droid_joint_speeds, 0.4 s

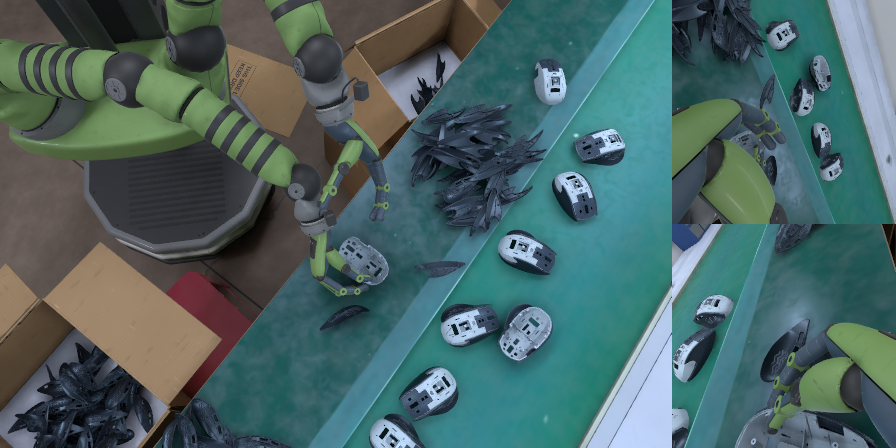R joints -74 92 -41 41 -10 37 149, 591 526 777, 41 74 -53, 69 -63 -35, 2, tips 15 33 146, 23 51 144, 6 49 143. L joints 23 -18 -7 128 -9 12 106, 511 505 1013, 92 -26 -28, 2 -70 71, 118, tips 15 27 141, 23 -110 144, 6 -110 144. Torso joints 283. Camera 799 441 1850, -30 4 -95, 13 99 0

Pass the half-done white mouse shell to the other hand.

[0.01, -0.02, 0.00, 0.00, 0.00, 0.01, -0.02, 1.00, 0.002, 0.021, -0.004, -0.001, -0.010, -0.004, -0.002, -0.010, -0.005, 0.04, 0.01, 0.04, -0.02, 0.00, 0.05, 0.05, 0.00, 0.000, 0.000, 0.000, 0.000, 0.000, 0.000, 0.000, 0.000, 0.000, 0.000]
